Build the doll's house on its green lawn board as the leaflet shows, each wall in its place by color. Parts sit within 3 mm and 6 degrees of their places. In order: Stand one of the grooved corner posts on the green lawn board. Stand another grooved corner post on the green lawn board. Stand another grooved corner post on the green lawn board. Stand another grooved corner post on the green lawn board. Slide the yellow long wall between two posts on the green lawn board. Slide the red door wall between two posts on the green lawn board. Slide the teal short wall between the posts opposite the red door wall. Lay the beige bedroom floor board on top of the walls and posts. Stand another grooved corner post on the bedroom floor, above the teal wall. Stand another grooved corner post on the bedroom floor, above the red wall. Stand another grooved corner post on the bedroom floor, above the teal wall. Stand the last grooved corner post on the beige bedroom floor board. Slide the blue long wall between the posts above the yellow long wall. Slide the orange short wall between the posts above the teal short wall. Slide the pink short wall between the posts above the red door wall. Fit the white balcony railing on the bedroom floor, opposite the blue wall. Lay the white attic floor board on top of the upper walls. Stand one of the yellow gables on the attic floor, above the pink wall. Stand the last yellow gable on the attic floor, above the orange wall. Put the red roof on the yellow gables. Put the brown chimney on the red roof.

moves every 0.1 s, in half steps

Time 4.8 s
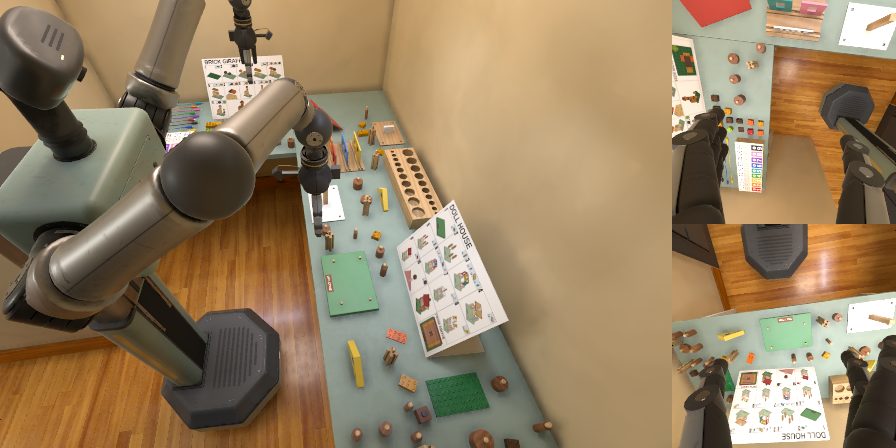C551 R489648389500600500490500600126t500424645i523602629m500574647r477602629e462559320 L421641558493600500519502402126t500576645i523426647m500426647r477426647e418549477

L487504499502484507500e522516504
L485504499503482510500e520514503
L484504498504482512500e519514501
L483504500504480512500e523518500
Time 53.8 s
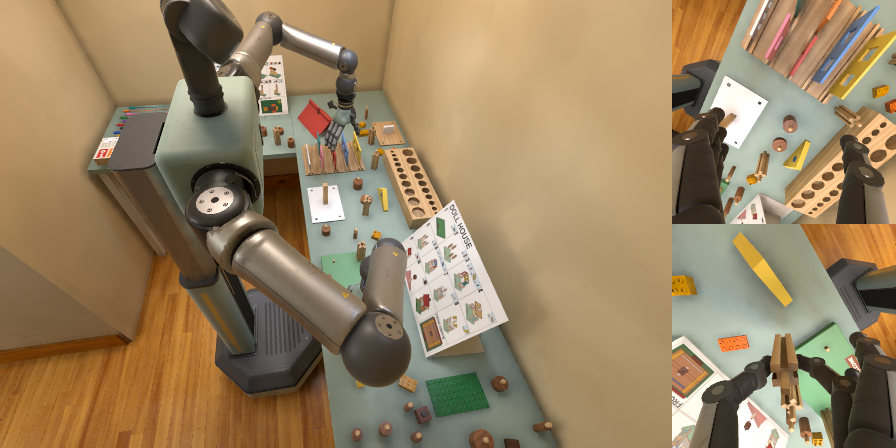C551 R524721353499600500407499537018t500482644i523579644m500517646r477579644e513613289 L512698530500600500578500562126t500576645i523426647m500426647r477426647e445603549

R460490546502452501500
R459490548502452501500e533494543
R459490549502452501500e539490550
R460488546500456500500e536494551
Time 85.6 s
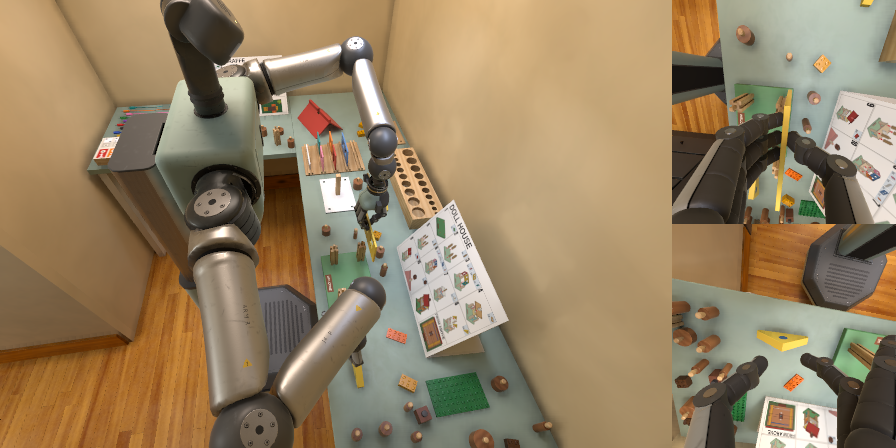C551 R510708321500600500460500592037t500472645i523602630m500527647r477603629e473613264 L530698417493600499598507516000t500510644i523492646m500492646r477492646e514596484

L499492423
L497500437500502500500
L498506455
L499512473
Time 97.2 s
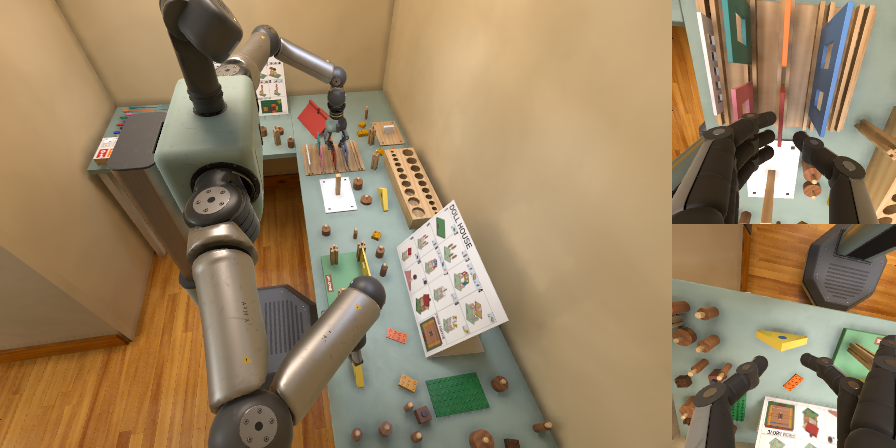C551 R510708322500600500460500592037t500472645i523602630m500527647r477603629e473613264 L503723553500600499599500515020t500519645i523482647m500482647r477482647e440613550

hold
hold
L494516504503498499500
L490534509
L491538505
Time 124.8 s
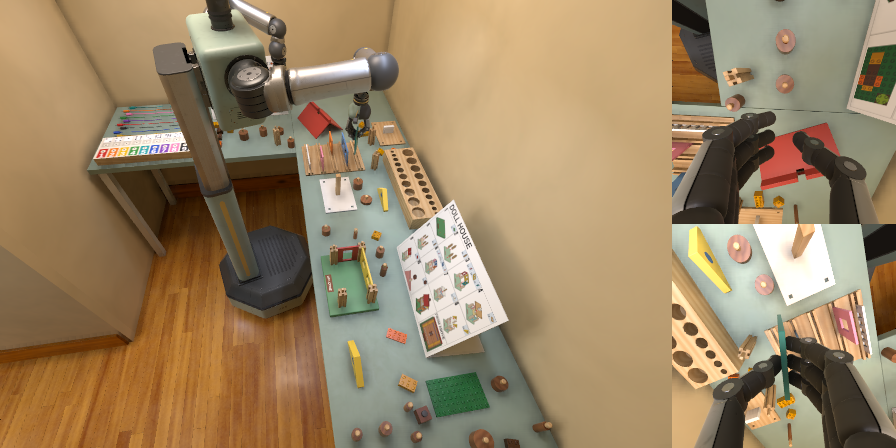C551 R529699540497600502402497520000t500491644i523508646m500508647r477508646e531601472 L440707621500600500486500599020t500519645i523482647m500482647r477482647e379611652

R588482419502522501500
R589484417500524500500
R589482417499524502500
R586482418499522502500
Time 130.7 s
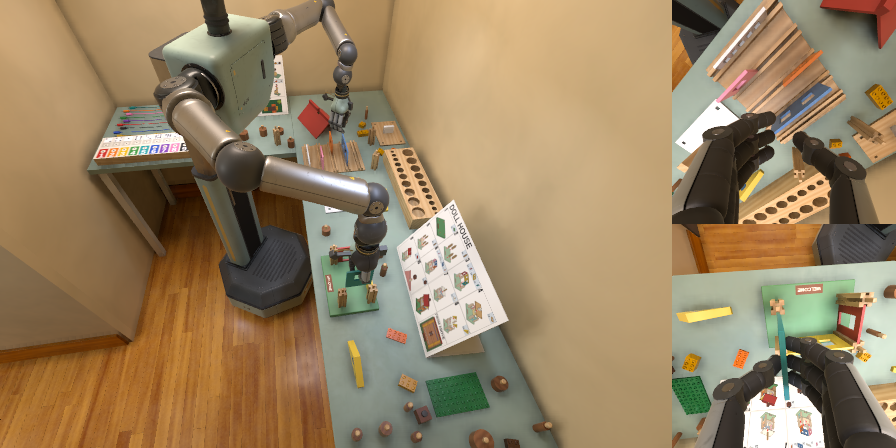C551 R521700373499600507484493598000t500491645i523508646m500508646r477508646e452604376 L510707566500600500559500581020t500519645i523482647m500482647r477482647e489611630

hold
R498510500500500498500
R498520500
R496522500498500498500
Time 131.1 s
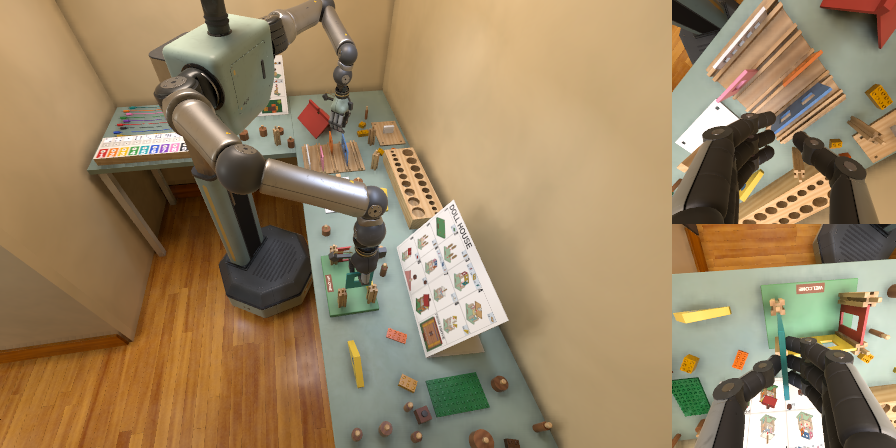C551 R522703373500600507484493599000t500491645i523508646m500508646r477508646e452605376 L510707566500600500559500581020t500519645i523482647m500482647r477482647e489611630

R498518500
R498510500
R496506500
hold
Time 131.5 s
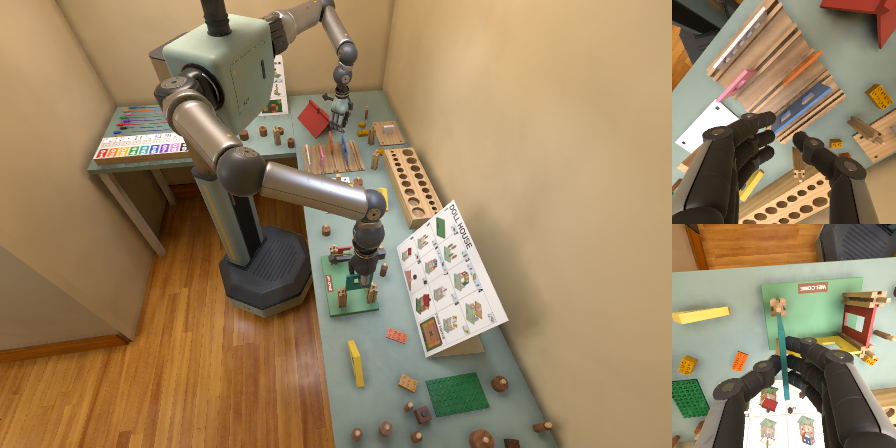C551 R522706373500600506484494599000t500490645i523508646m500508646r477508646e452607376 L510707566500600500559500581020t500519645i523482647m500482647r477482647e489611630

hold
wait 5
R498500498
R500504498502502500500t500522488i500488495m500479489
R500508500
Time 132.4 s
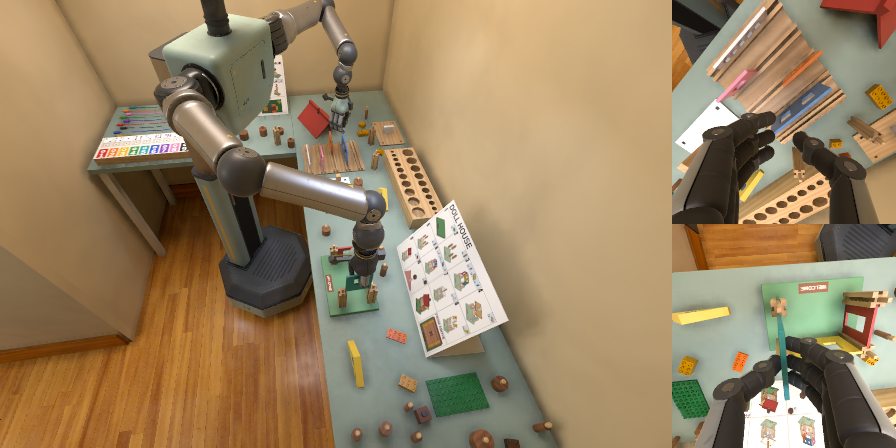C551 R522706373500600506484494599000t500490645i523508646m500508646r477508646e452607376 L510707566500600500559500581020t500519645i523482647m500482647r477482647e489611630

R498508500
R498506500
R498506500
R496506500
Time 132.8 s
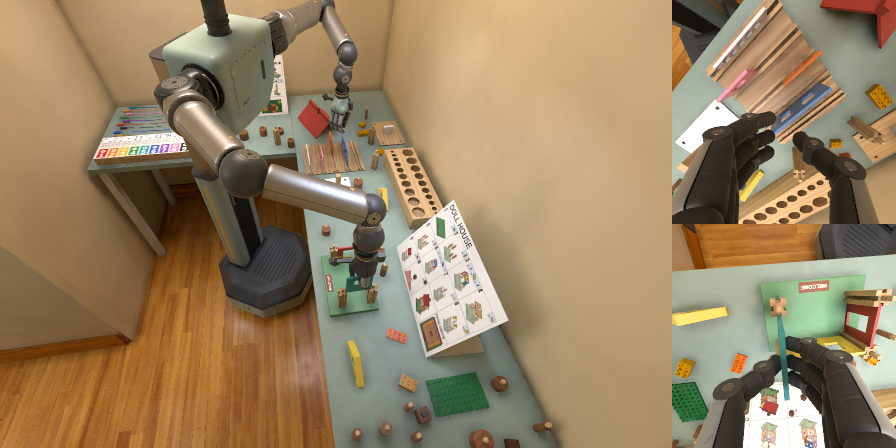C551 R522708373500600507485493599000t500490645i523508646m500508646r477508646e453608376 L510707566500600500559500581020t500519645i523482647m500482647r477482647e489611630

R496506500
R496506500
R498502500
hold
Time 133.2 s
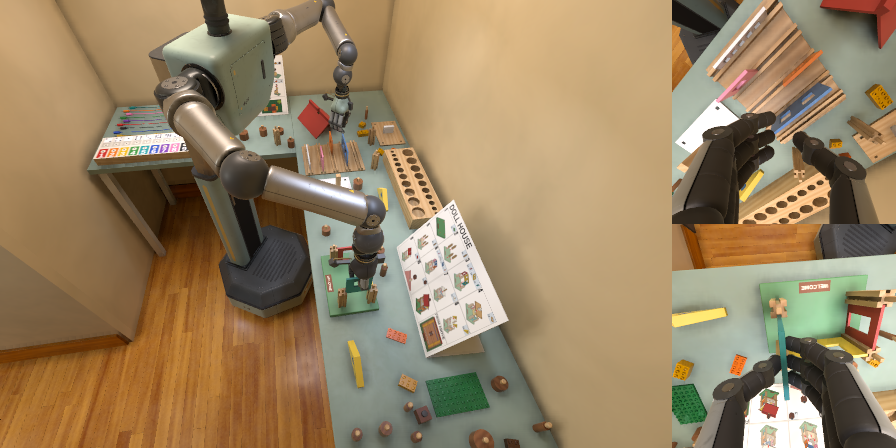C551 R522710373500600507485493599000t500490645i523508646m500508646r477508646e453609376 L510707566500600500559500581020t500519645i523482647m500482647r477482647e489611630

hold
hold
R496516500
R496534500
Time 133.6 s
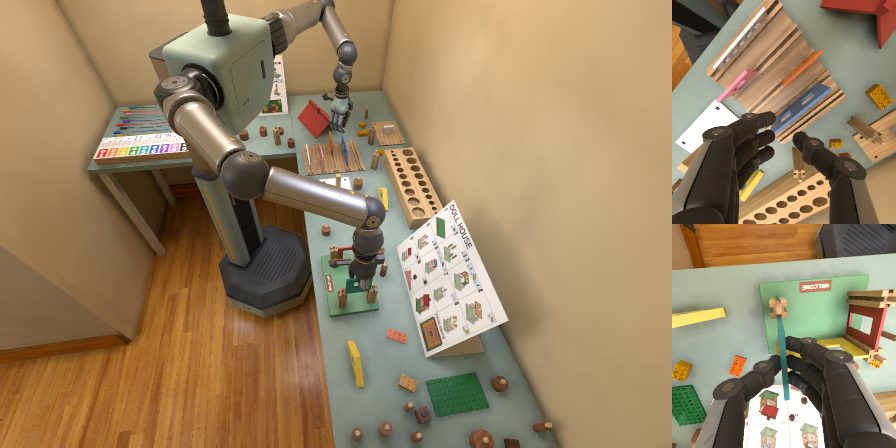C551 R522712373500600507485493599000t500490645i523508646m500508646r477508646e453610377 L510707566500600500559500581020t500519645i523482647m500482647r477482647e489611630

R496548500
R498554500
R498552498
R498544498
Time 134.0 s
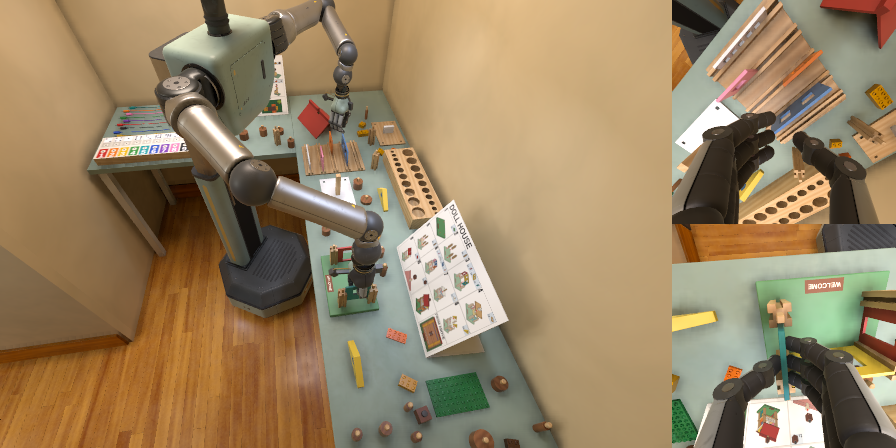C551 R522723372500600507485493599000t500490645i523508646m500508646r477508646e455617379 L510707566500600500559500581020t500519645i523482647m500482647r477482647e489611630

R498534500
R496526500
R496512500
R498502500
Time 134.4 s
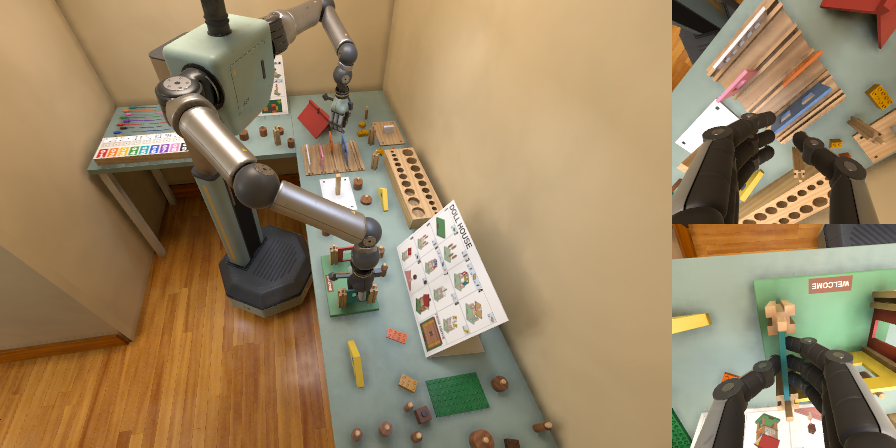C551 R522728372500600507485493599000t500490645i523508646m500508646r477508646e456621380 L510707566500600500559500581020t500519645i523482647m500482647r477482647e489611630

hold
hold
Rm500479488
R498502500
R498506500
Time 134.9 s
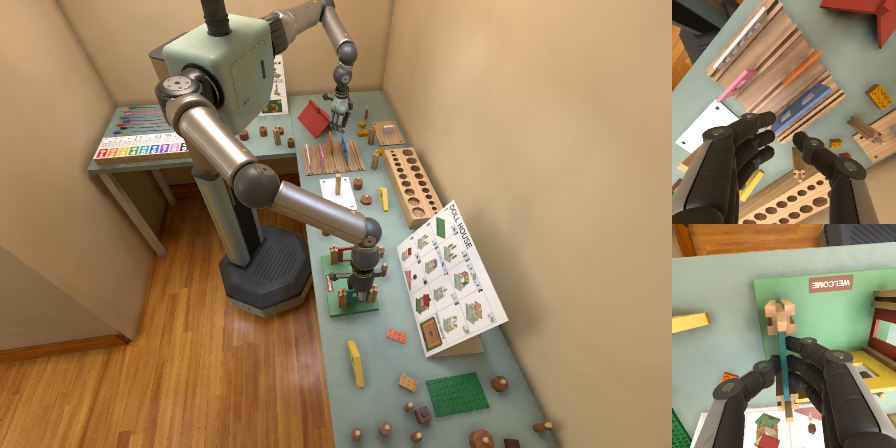C551 R522729373500600507485493599000t500490645i523508646m500508646r477508646e456621380 L510707566500600500559500581020t500519645i523482647m500482647r477482647e489611630

R498508500
R498506500
R496506500
R496506500
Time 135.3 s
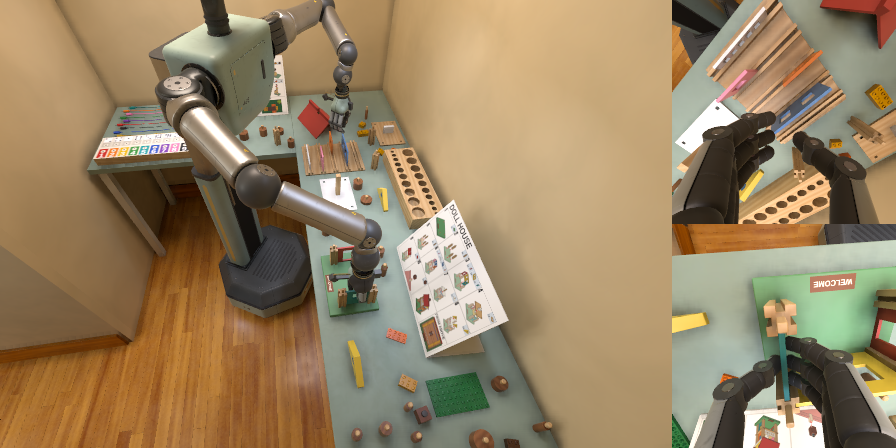C551 R522730373501600507485493599000t500490645i523508646m500508646r477508646e457622381 L510707566500600500559500581020t500519645i523482647m500482647r477482647e489611630

R496498500
hold
hold
hold
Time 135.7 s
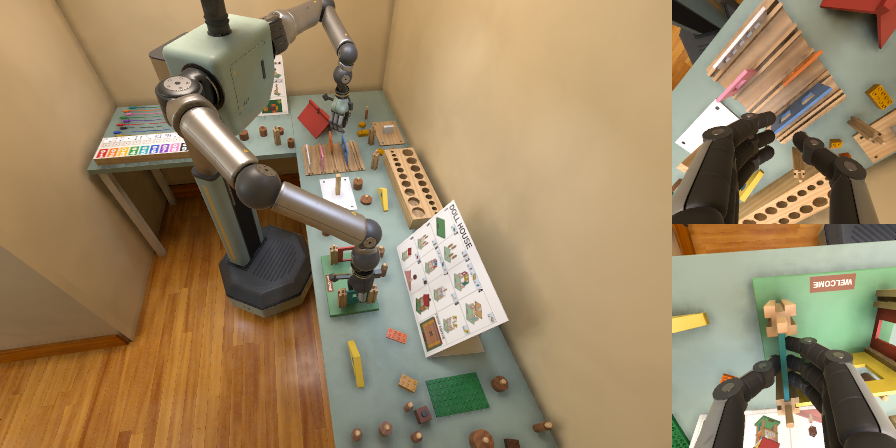C551 R522730373500600507485493599000t500490645i523508646m500508646r477508646e457622381 L510707566500600500559500581020t500519645i523482647m500482647r477482647e489611630

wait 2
Rt500514494i500493497m500486493r500493497 Lt500503500i500497500m500497500r500497500
Rt500502499i500499499m500498499r500499499 Lt500507500i500494500m500494500r500493500
Rt500499500i500501500m500501500r500501500 Lt500508500i500493500m500493500r500492500
hold
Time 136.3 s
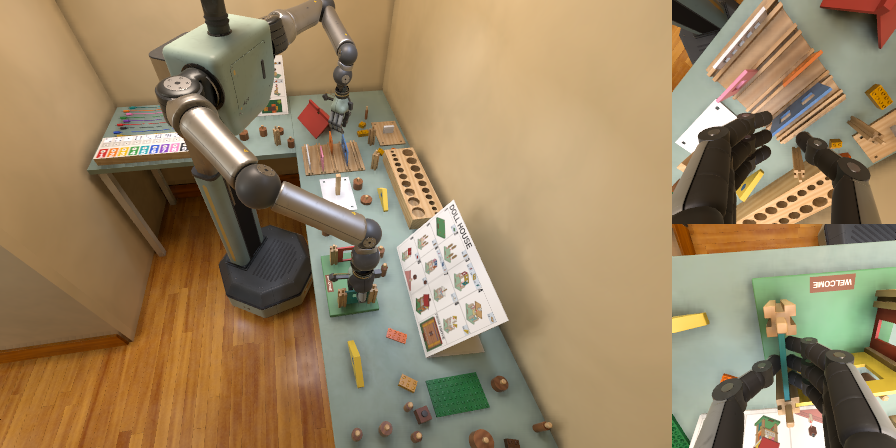C551 R522730373500600507485493599003t500489645i523509646m500509647r477510646e457622381 L510707566500600500559500581029t500524645i523477647m500477647r477477647e489611630

Rt500499500i500501500r500501500 Lm500497500
Rm500501500
Rt500496500i500504500m500504500r500504500
Rt500492499i500507500m500509500r500507500
Ri500507500m500507500
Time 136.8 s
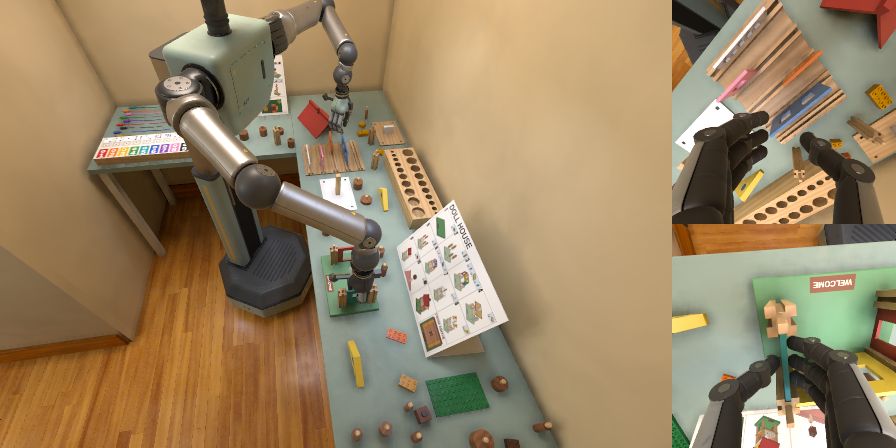C551 R522730373500600507485493599011t500485645i523513646m500513647r477513646e457622380 L510707566500600500559500581036t500527645i523474647m500474647r477474647e489611630

Rt500495500
Rr500502500
hold
Rr500501500
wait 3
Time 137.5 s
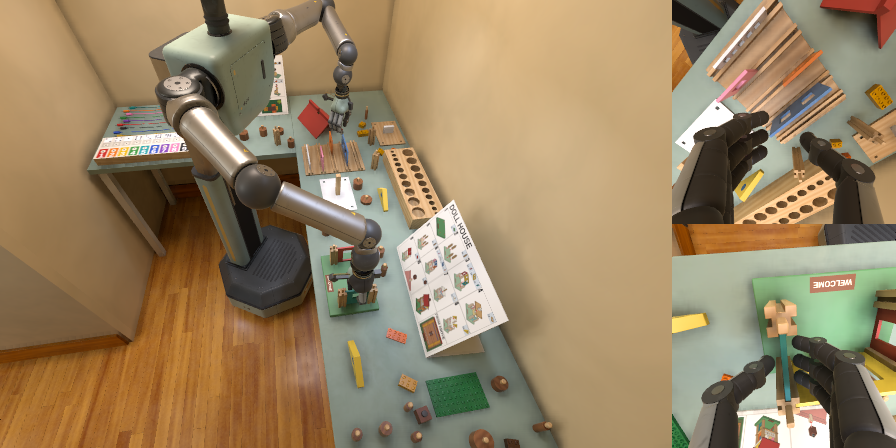C551 R522730373500600507485493599020t500480645i523518646m500518647r477518646e457622380 L510707566500600500559500581036t500528645i523474647m500474647r477474647e489611630

R496488500 L505500508500498500500
R496460500 L525506524500494500500
R486436503 L545512542500488500500
R461424510498504500500 L563516560500480500500
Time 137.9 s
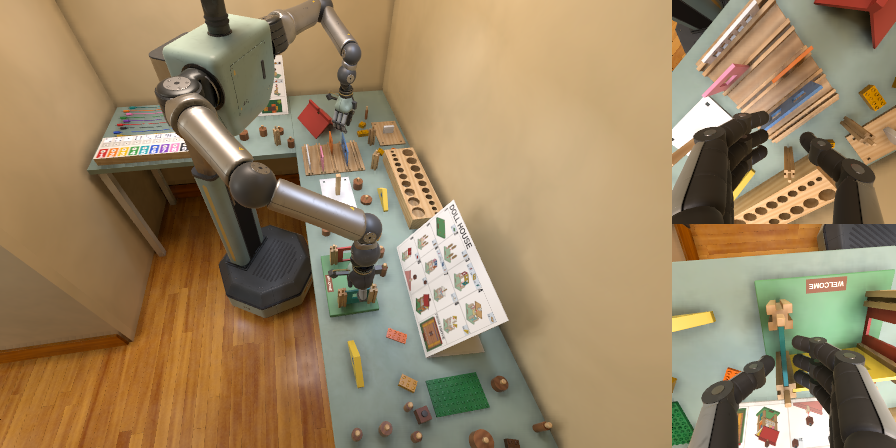C551 R521722373501600507485493599020t500480645i523518646m500518647r477518646e454617377 L516709571500600500555500583036t500528645i523474647m500474647r477474647e486612632

R431434517498506500500 L574518569500474498500
R406456524498508500500 L580520574500470498500
R388478528498510502500e408484451 L582520576500468500500
R381488531498512502500e405488460 L587522577500466500500
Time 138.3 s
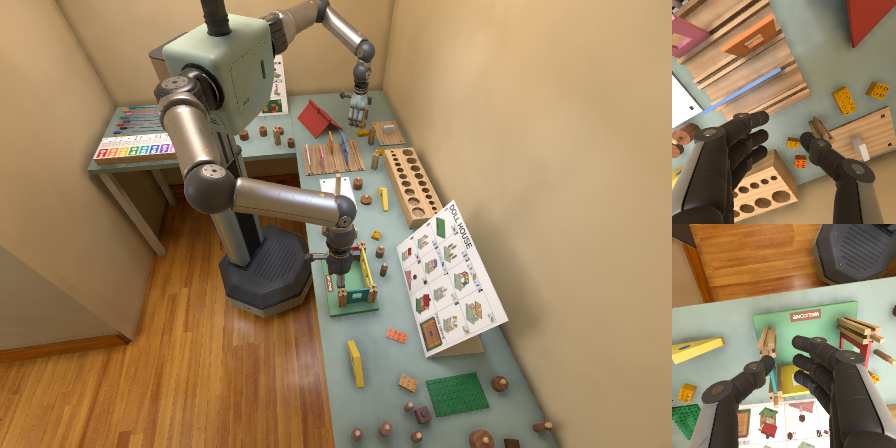C551 R502712377501600504491496600020t500480645i523518646m500518647r477518646e435610366 L533714587500600500536500593036t500528645i523474647m500474647r477474647e485613633

R383490533498512502500 L589522577500466498500
R383490533498512502500 L585522577502466498500
R385488530498512500500 L584522575502466498500
R387490530498512500500 L582520574500466500500
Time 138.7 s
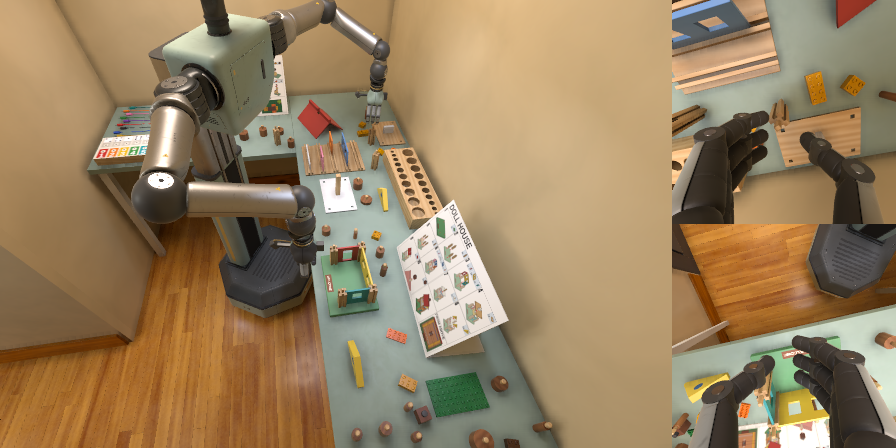C551 R480711383501600502499498600020t500480645i523518646m500518647r477518646e412610360 L550718602500600500514500599036t500528645i523474647m500474647r477474647e492612628

R391490530498510502500 L578520570500468500500
R398490527498510502500 L571524565502474498500
R412492523500508502500 L560528556502478498500
R424494520500506502500 L549534545502482498500
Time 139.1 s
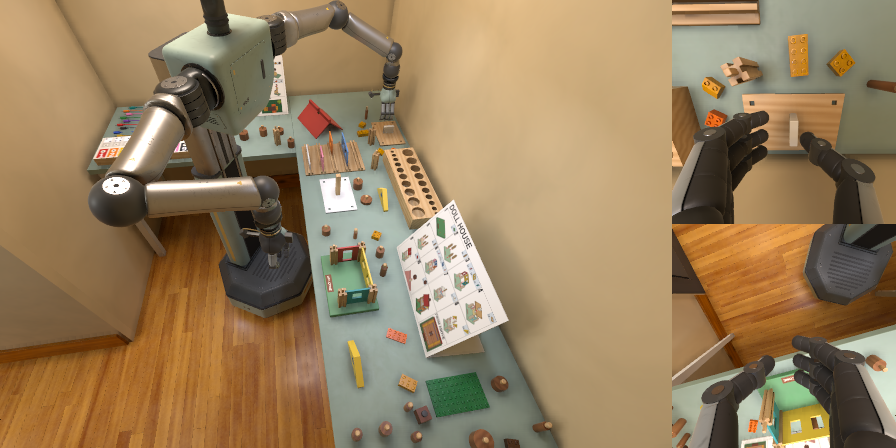C551 R456708390501600500508500600020t500480645i523518646m500518647r477518646e393612359 L568725618500600500490500599036t500528645i523474647m500474647r477474647e504615619

R433494517500504500500 L538538534502488498500
R447494514500504500500 L522536522500492498500
R457496511 L511532513
R471498507 L503524506502498500500
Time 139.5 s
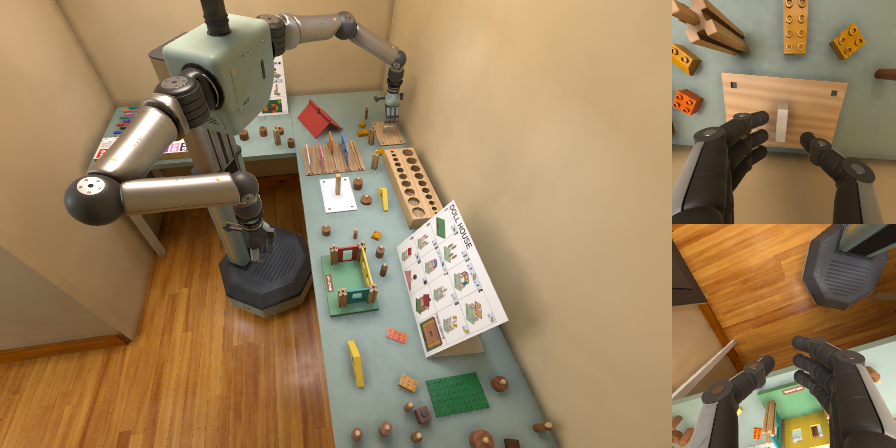C551 R444707393501600500511500599020t500480645i523518646m500518647r477518646e382613361 L574733624500600500483500599036t500528645i523474647m500474647r477474647e511621611

R480498504 L500516500
hold
hold
hold
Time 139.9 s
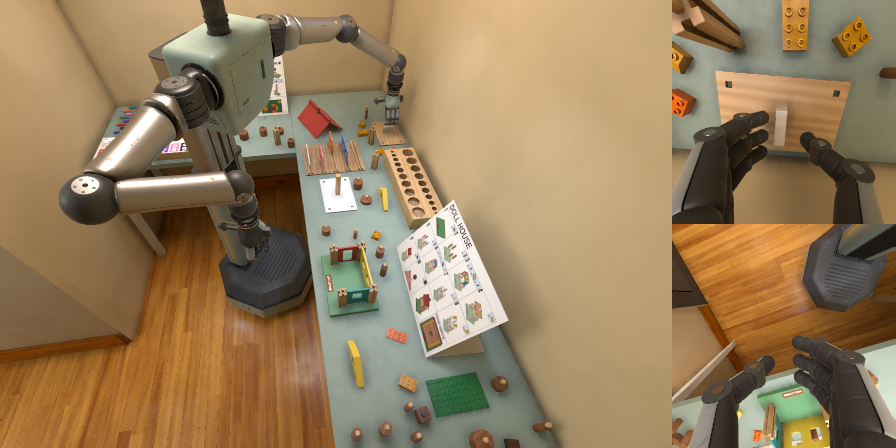C551 R442707394501600500511500599020t500480645i523518646m500518647r477518646e380613361 L574735624500600501483499599036t500528645i523474647m500474647r477474647e511623609

R498500498500502500500
hold
L498506500t500498500i500503500m500503500r500503500
L498524498i500501500m500502500r500502500
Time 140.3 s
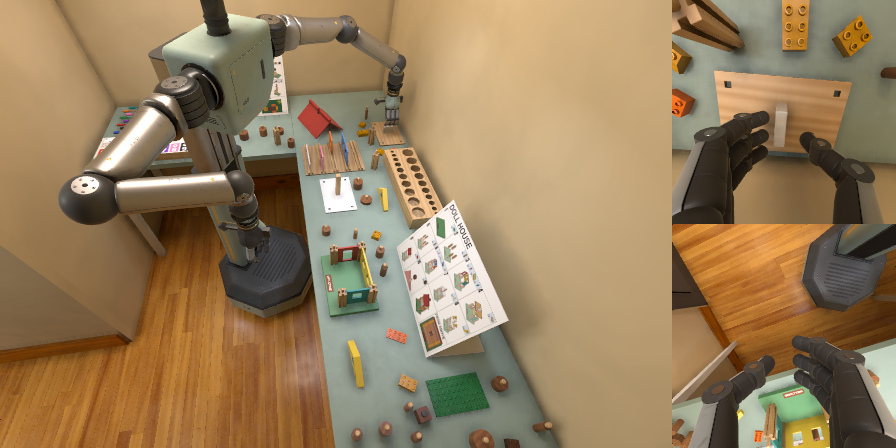C551 R442707393500600500511500599020t500480645i523518646m500518647r477518646e380613361 L574736624500600501483499599034t500527645i523475647m500475647r477475647e512623609

L500538496498500498500t500491498i500505499m500505499r500505499
L500538496t500499500i500502500m500502500r500502500
L498530496t500497500i500502500m500502500r500502500
L498520498t500491498i500505499m500506499r500506499
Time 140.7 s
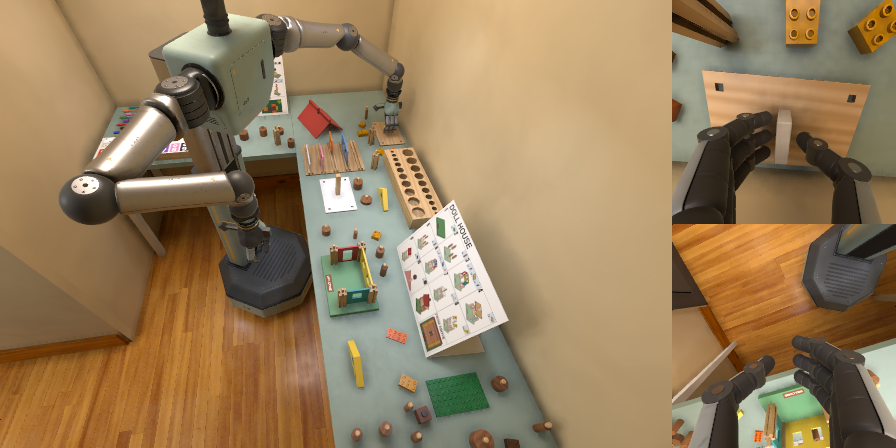C551 R442707393500600500511500599020t500480645i523518646m500518647r477518646e380613361 L575744623501600500483500599028t500523644i523478646m500478647r477478647e513629605

L498512498t500501501i500500501m500499500r500501500
Lt500502501i500499500m500499500r500499500
hold
Li500499500
hold
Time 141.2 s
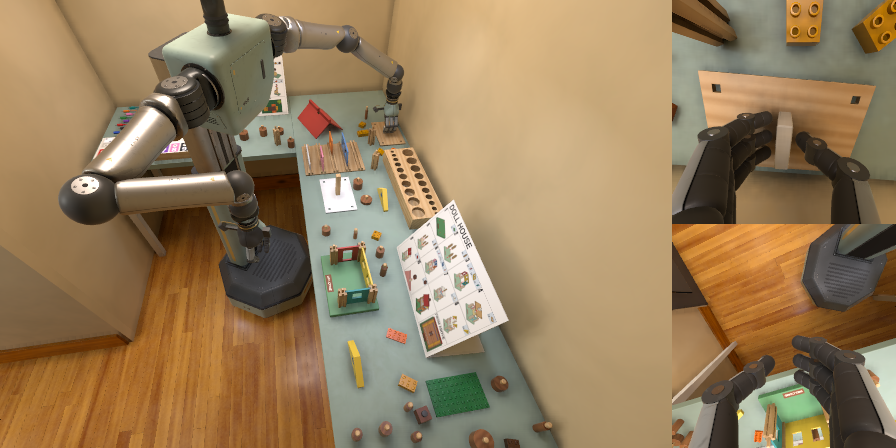C551 R442707393500600500511500599020t500480645i523518646m500518647r477518646e380613361 L575745623501600500483500599027t500523645i523478646m500479646r477478646e513630604

Lt500497500i500502500m500502500r500502500
Lt500495500i500505500m500504500r500504500
Lm500504500r500504500
Lt500495500i500505500m500504500r500504500
Lt500495500i500505500m500504500r500504500
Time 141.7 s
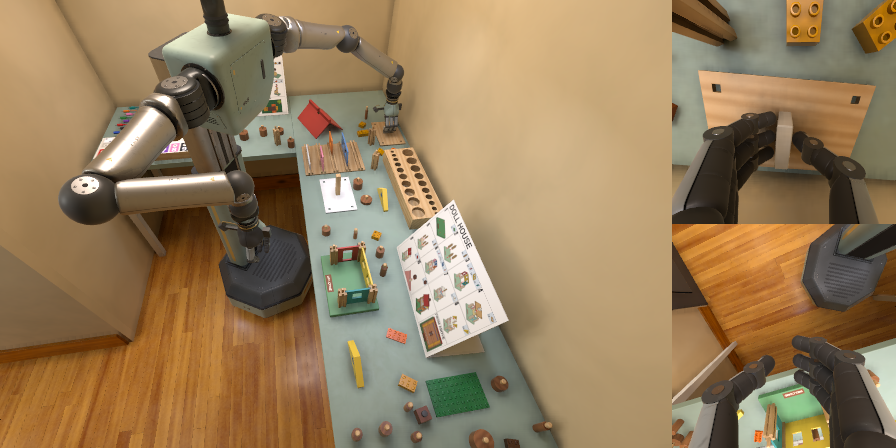C551 R442707393500600500511500599020t500480645i523518646m500518647r477518646e380613361 L575745623501600500483500599018t500518645i523483646m500483646r477482646e513630604

Lt500495500i500505500m500504500r500504500
Lt500495500i500505500m500504500r500505500
Lt500499500i500501500m500500501r500500501
Lt500491496i500504498m500504498r500503498
Lt500482491i500509496m500509496r500509496
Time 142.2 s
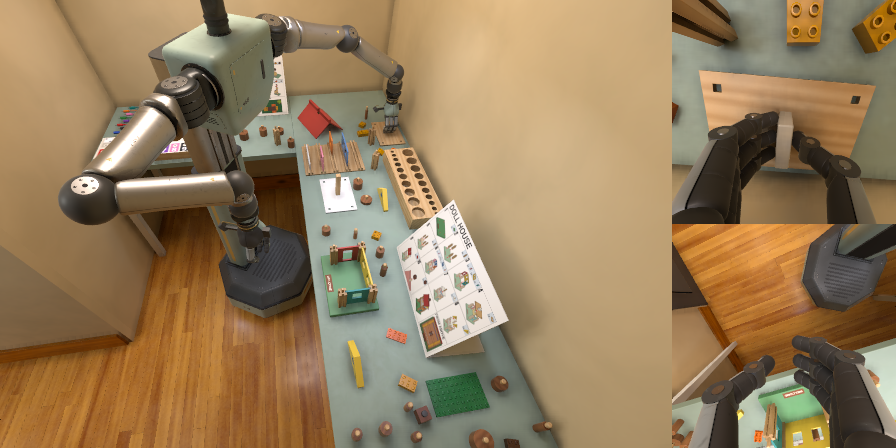C551 R442707393500600500511500599020t500480645i523518646m500518647r477518646e380613361 L575745623501600500483500599014t500516646i523485647m500485647r477485647e513630604

Lt500474486i500514494m500514494r500514494
Lm500513495r500513495
L498484500i500514495
L498456500t500476487m500513495
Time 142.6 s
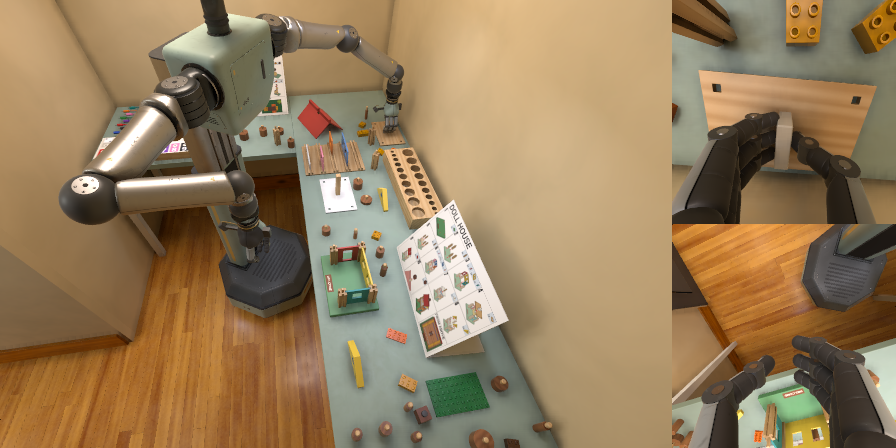C551 R442707393500600500511500599020t500480645i523518646m500518647r477518646e380613361 L575745623501600500483500599010t500514644i523486646m500486646r477486646e513630605

L498424500r500513495e491446531
L496396498e484428538
L489384489500506500500
L478392466502522500500
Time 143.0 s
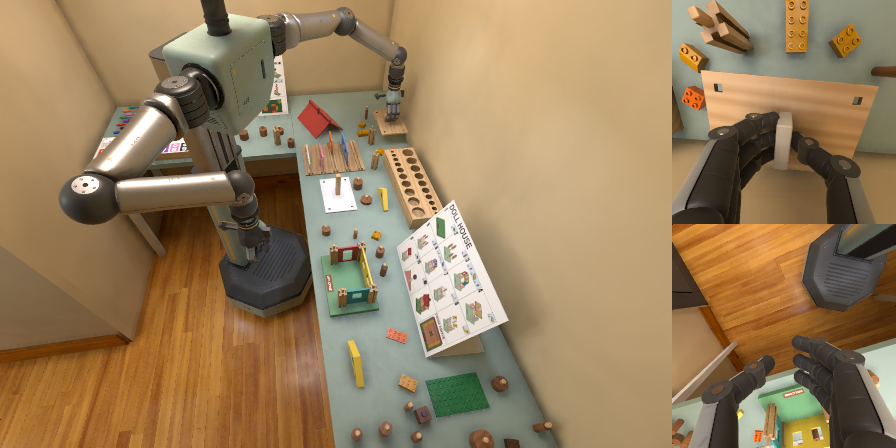C551 R442707393500600500511500599020t500480645i523518646m500518647r477518646e380613361 L575728623501600500483501599010t500514644i523486647m500486646r477486646e508616614

L468408443502536502500
L457436420502544502500
L452462407502548500500
L452478407500550500500
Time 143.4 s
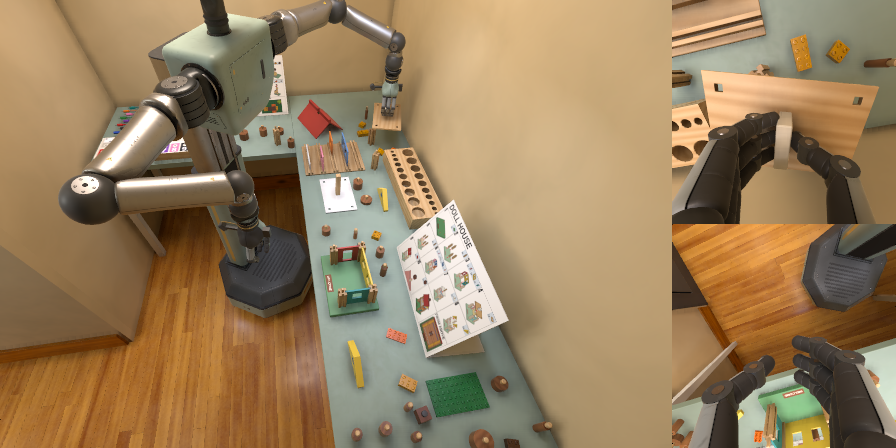C551 R442707393500600500511500599020t500480645i523518646m500518647r477518646e380613361 L566711606501600501515499599010t500513644i523486647m500486646r477486646e500609622

L452484411500550502500
L455488414500550502500
L457490418500550502500
L457488420500552500500e511488489
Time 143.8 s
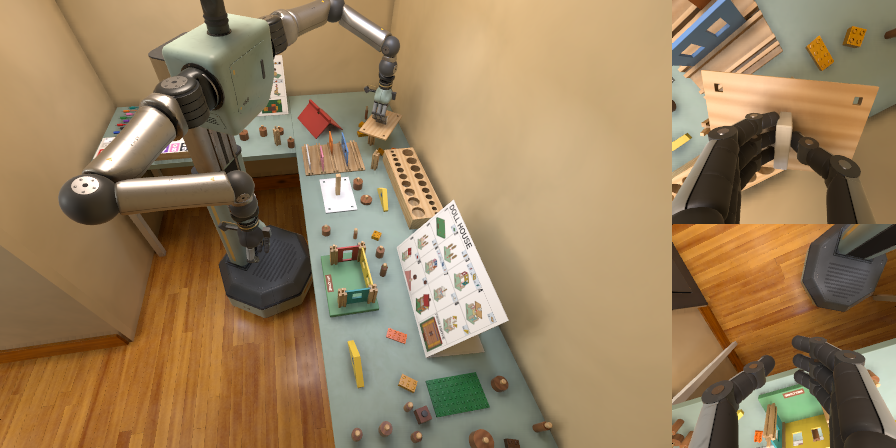C551 R442707393500600500511500599020t500480645i523518646m500518647r477518646e380613361 L558709590501600501547499588010t500513644i523486647m500486646r477486646e500608623

L457488420500550500500
L458488424500550502500
L460490426502550502500
L462490428500550500500
